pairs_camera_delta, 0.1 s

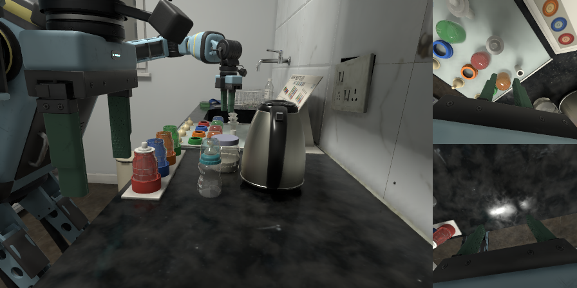R -119 19 273, -3 96 29, -7 28 -96, 89. L 41 -134 984, -2 96 26, 53 23 -81, 34. Base. Camera 276, 3 -96 -27

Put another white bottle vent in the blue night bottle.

R: position x=+0 y=+0 z=+0 | L: position x=+20 y=-9 z=+42 rotation rx=+0.2 ry=+0.0 rz=-0.1 | base forward=+0 left=+0 turn_left=+0.0
